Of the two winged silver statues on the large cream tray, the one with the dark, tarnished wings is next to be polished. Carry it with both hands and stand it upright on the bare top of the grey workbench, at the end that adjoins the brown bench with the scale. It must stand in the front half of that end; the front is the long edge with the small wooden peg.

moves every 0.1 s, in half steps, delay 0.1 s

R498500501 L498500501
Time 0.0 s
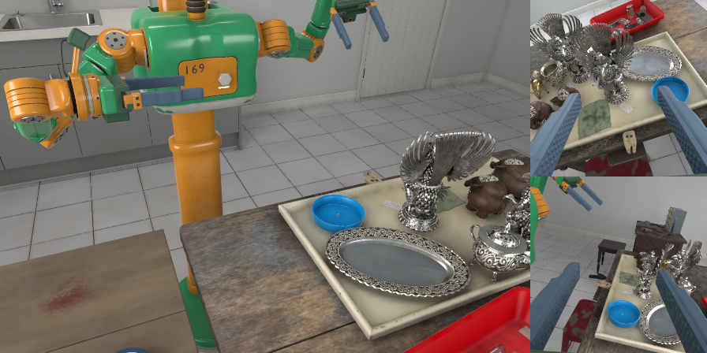C532 R470554408587507548548493413080e398577418 L561554482525553419403516481080e533571541

R510504503500502500500 L502504495
R527510506501506502495 L510512486501500502500
R549518507502510506500 L518520477501502504500
R564522508503514508495 L523526469501504504496
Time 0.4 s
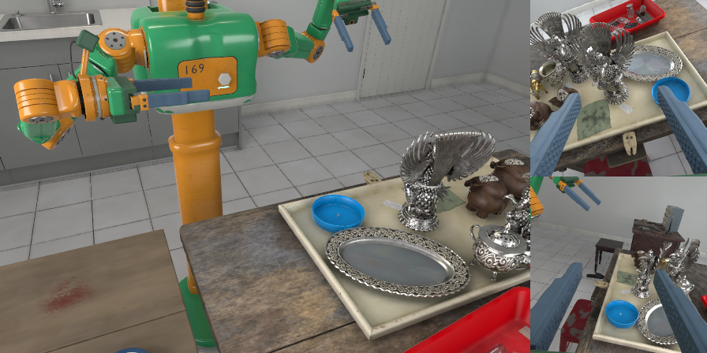C532 R474555408589507546546494411075e398578418 L563556480524553419403515481080e533571541

R582528510503518509500 L529532461501504504500
R595536512504522511495 L534536452502502506500
R604538513504524511500 L537540447502502506500
R604538513503524509495 L539542447502502506496
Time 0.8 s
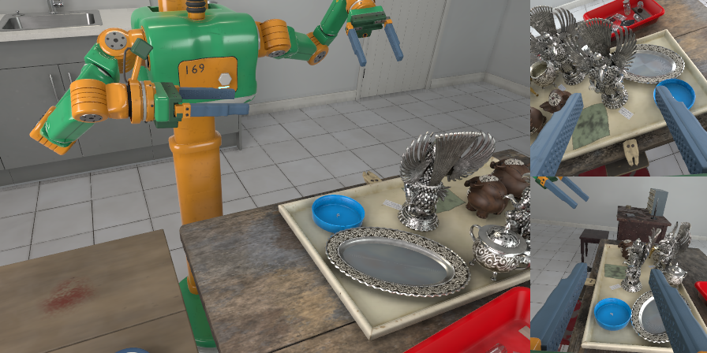C532 R492562410593513534535500406065e402581417 L570563471519556419402511484076e535572539

R602538514503524509500 L539540447502502506500
R602538514504524511495 L537540447502502506500
R599536513504524511500 L538540449502502506500
R599536513501524510496 L537540447502502506496e531490474
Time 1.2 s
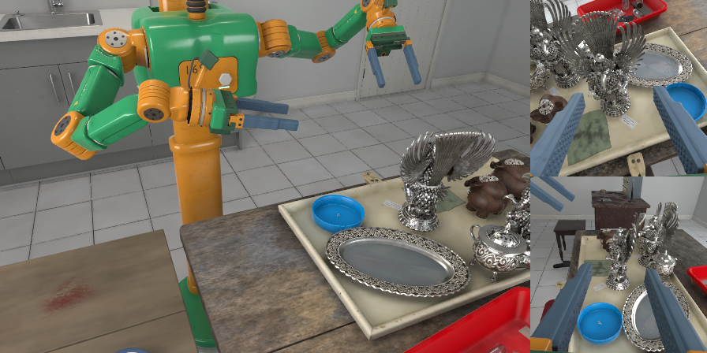C532 R515570413596520520519505402055e413582415 L578573459514558420401506487072e540570536

R598536515501524510500 L537540447502502506500
R593534513503522509497 L536536450501502504500
R582530512503520509500 L532532457501502504500
R569526510503518508500 L526528464501502504500
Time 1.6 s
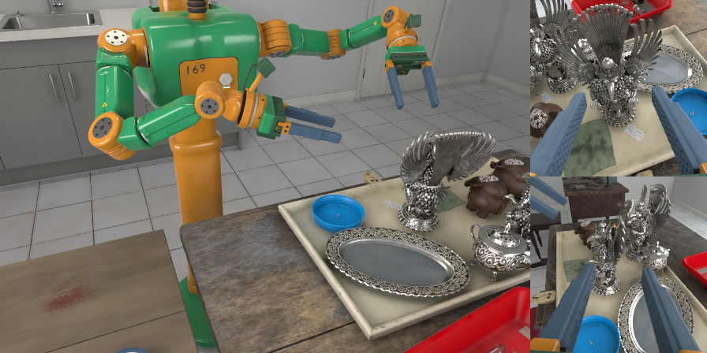C532 R536578415596527506503509400048e430582415 L586581448510561421401502489068e547567530

R551518508502514506500 L518520473
R538514506501510504500 L512514479500500500500
R520508504499508503500 L506508487
R507504502
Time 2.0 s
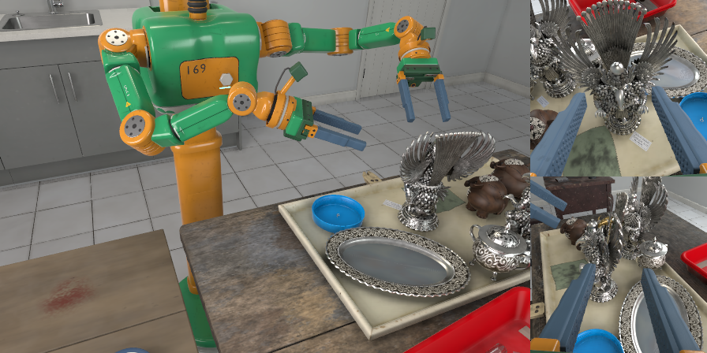C532 R548582416595531498495510401048e442583419 L590586442507561421400500491068e551563525

L498498501500498500500
hold
hold
hold
hold
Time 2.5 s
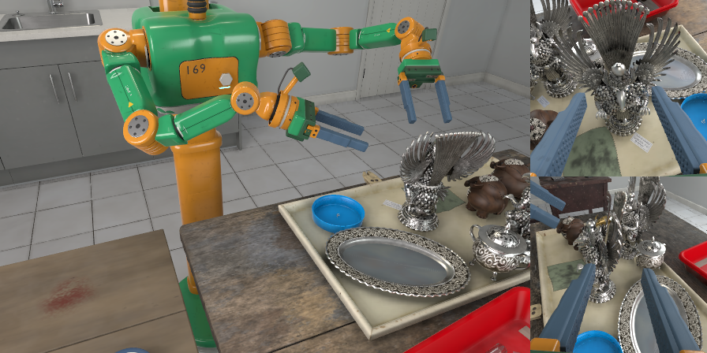C532 R548582416595531496493509401048e444583420 L591586442508562422401500490068e552563525

R496498501
R494498502 L494498502
L492498503
hold
L496498501
hold
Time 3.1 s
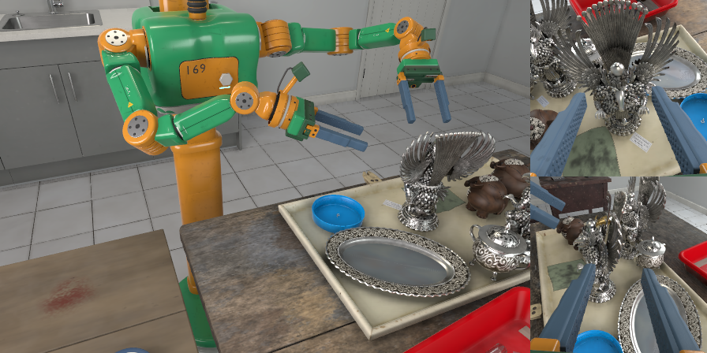C532 R548582416595531496493509401048e443583420 L590586442508561422401500490068e551563525

L497500497
L498510488
L499522477
L502532468
L502538461500498500500
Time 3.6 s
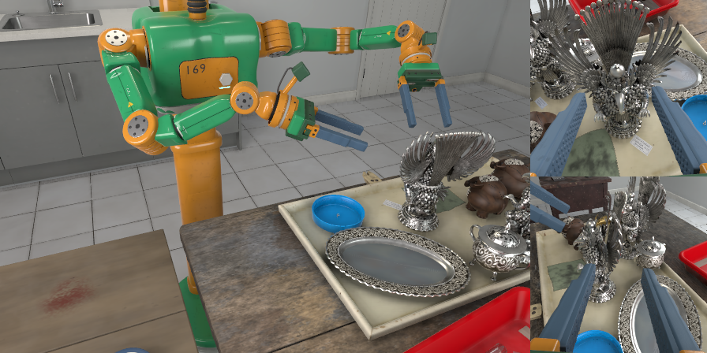C532 R548582416595531496493509401048e444583420 L591589439508562422400500490068e552562524

L502540457
R496498501 L502538457
L502530463
L501522472
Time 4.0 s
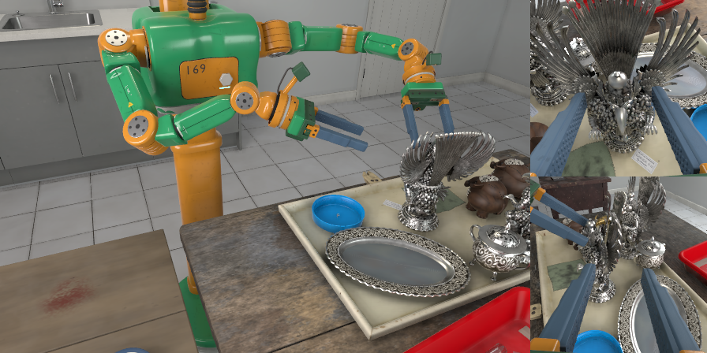C532 R548582416595531496493509401048e443583420 L592597430508562422401500490068e555559518

L499516479
L498510488
L498502494
hold
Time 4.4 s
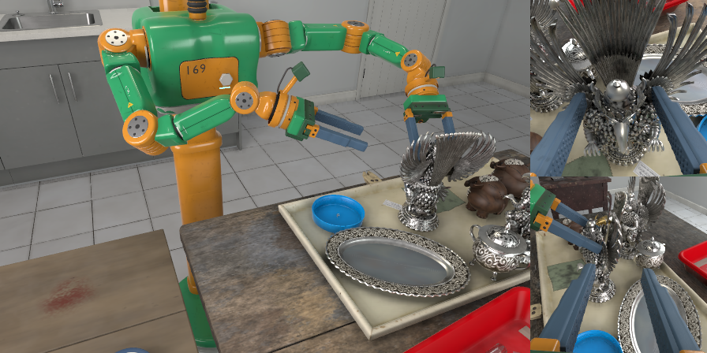C532 R548582416595531496493509401048e443583420 L592601426508562422401500489068e557557514

hold
L496500499500500500460
L496500499500500500460
L496498499500500500460
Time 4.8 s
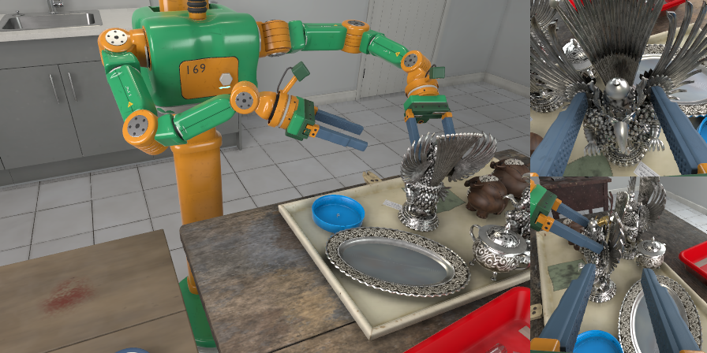C532 R548582416595531496493509401048e443583420 L592602426508562422401500489055e557557514

L496498501500500500490
L496498501500500500490
L496498499500500500490
hold
hold
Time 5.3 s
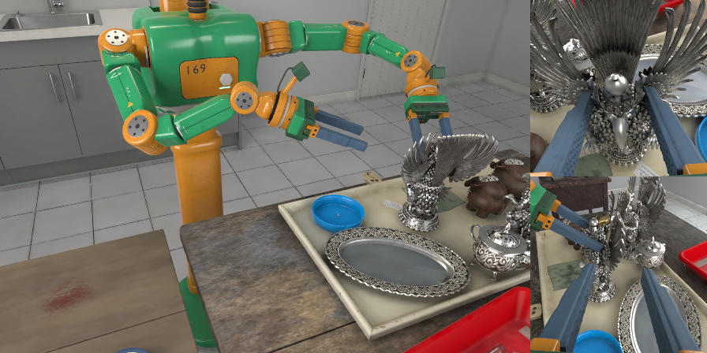C532 R548582416595531496493509401048e443583420 L592602425508562422401500489053e557557514

hold
hold
R515506499 L490498497500502500500
R535512497 L484498495500504500500
R554520496 L473496494498510501500
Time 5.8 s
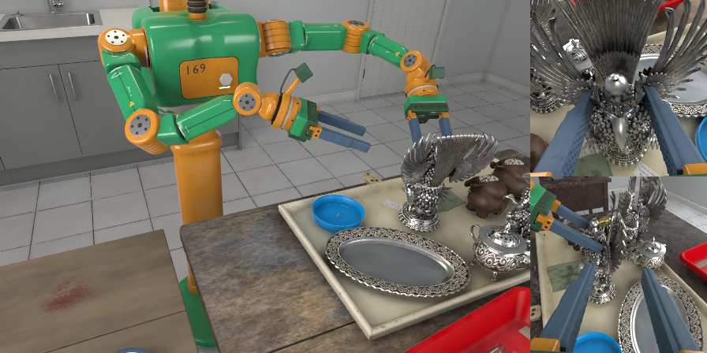C532 R550583416595531497493510401048e444582420 L592602425508562422400501490053e558557514

R563522498 L467496496498512501500
R557518500500500500500 L470494500500510500500
R544514500 L475494502500508500500
R528510501 L482494504
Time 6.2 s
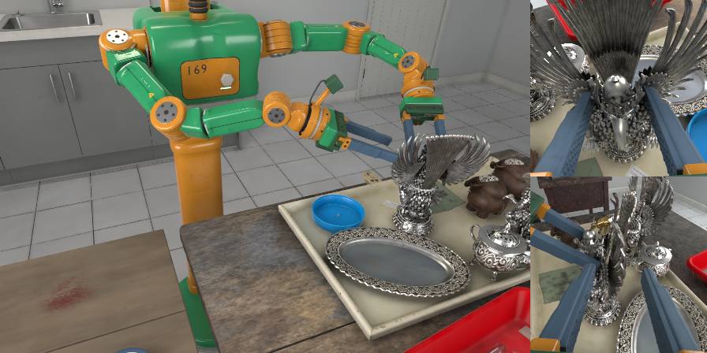C532 R564587415595532497494510401048e455578425 L587602424502562421400500497053e557557514

R515506501
L494494502500500500500
L494494502
hold
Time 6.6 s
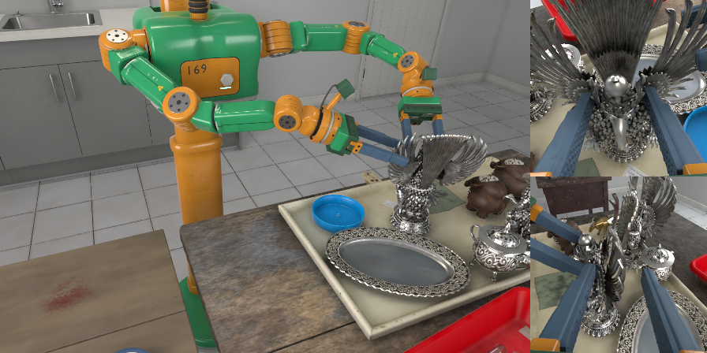C532 R568589414595531497493510401048e461574429 L586602424501562421400500498053e557557515

hold
hold
hold
R492496507
hold
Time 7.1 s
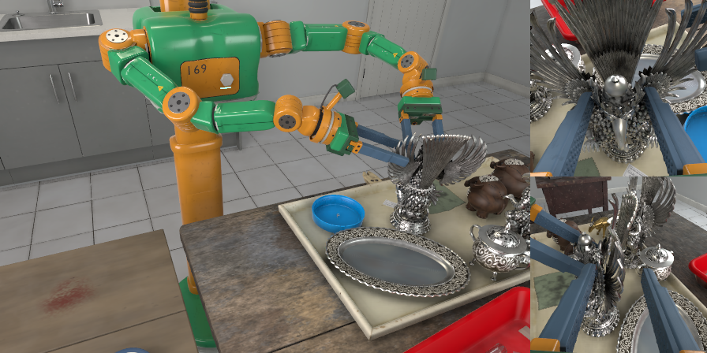C532 R568589414595531497493510401048e461574429 L586602424502562421400500498053e557557515

hold
R491498505
hold
hold
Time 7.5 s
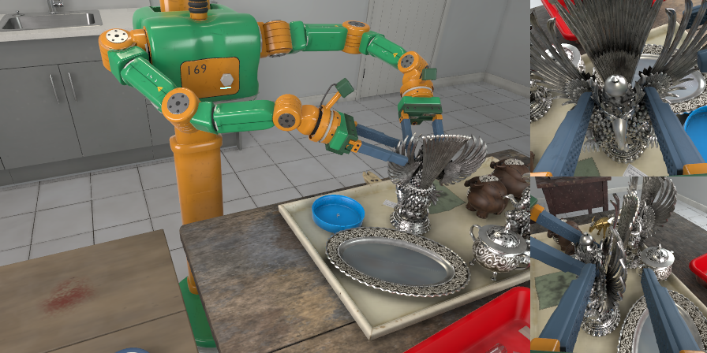C532 R567589415595531497493510401048e460574428 L586602424502562422400500498053e557557514

R495496504499500498497
hold
R493498504500500500497
hold
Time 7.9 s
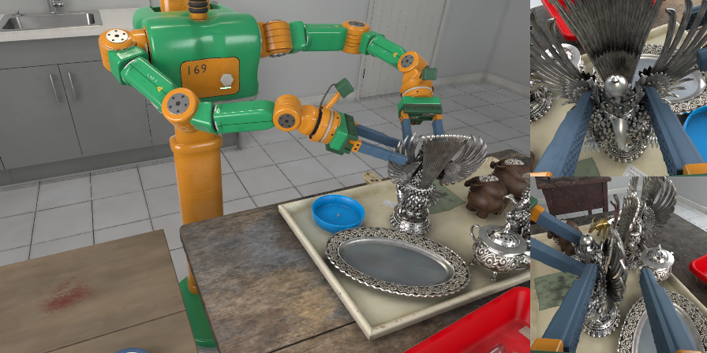C532 R568588415595531496493510401042e460575428 L586602424501562422400500498053e557557514

R492498503500500500497
hold
R493496504500500500497
hold
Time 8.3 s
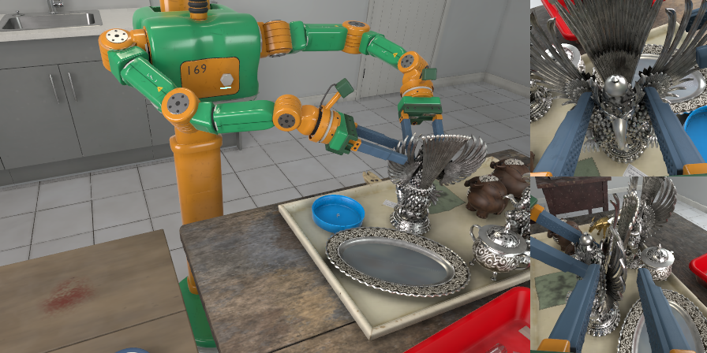C532 R568589415595531497493510401036e460574428 L586602424502562422400500498053e557557514

R493498504499500498497
hold
R493498504500500500497
hold
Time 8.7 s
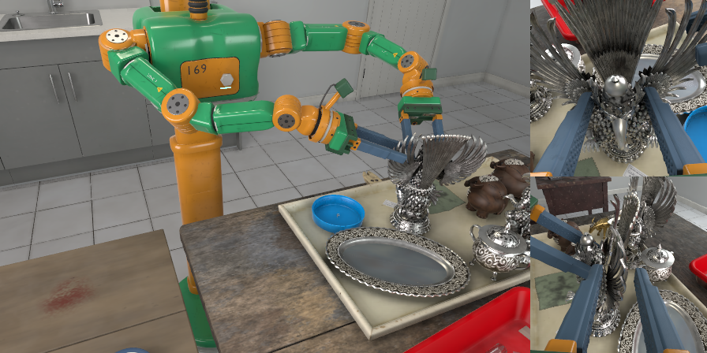C532 R567589415595531497493510401030e460575428 L586602424502562422400500498053e557557514

R493498504500500500497
hold
R492498503500500500497
hold
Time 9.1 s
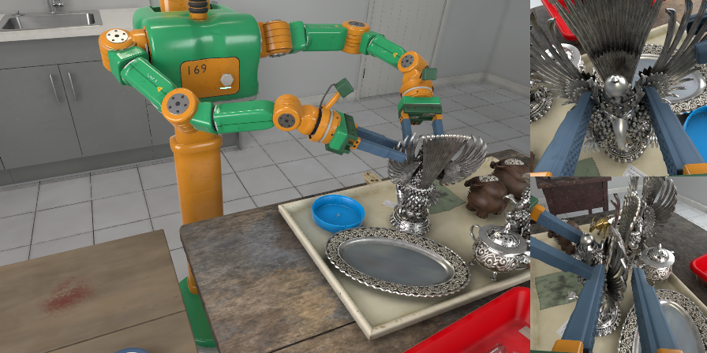C532 R567589415595531497493510401024e460575428 L586602424502562422400500498053e557557514

R494496502499500498497
hold
R493498504500500500497
hold
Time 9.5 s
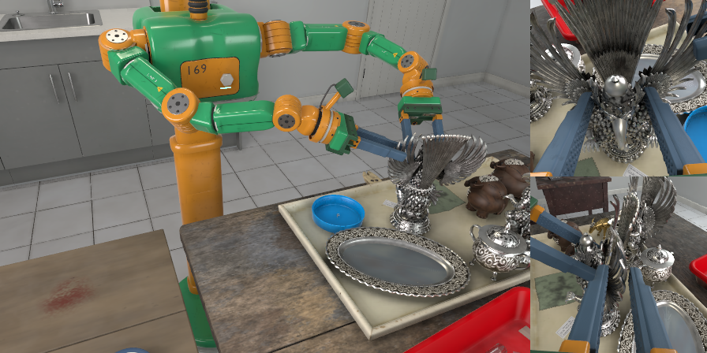C532 R568588415595531497493510401018e460575428 L586602424502562422400500498053e557557514

R493498504500500500497
hold
R493496504500500500497
hold
